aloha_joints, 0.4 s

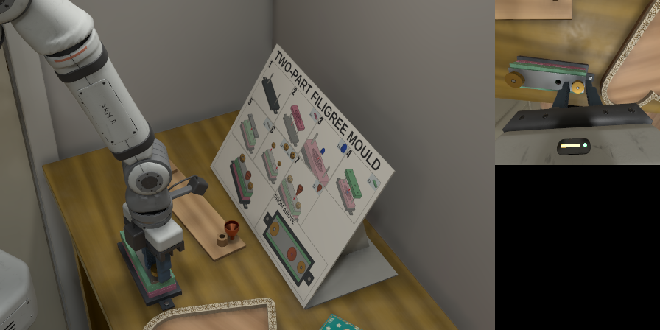R joints 47 22 138 -1 20 155, 295 -256 62, 0 0 -100, -36 -93 0, 30. Torso joints 475. Base. Camera -438 -882 1093, 65 40 -65, 52 -86 0
[0.823, 0.387, 2.407, -0.015, 0.347, 2.705, 0.28, 0.475, 0.000, 0.000, 0.000]

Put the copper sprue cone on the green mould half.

[0.823, 0.359, 2.407, -0.013, 0.374, 2.708, 0.35, 0.475, 0.000, 0.000, 0.000]
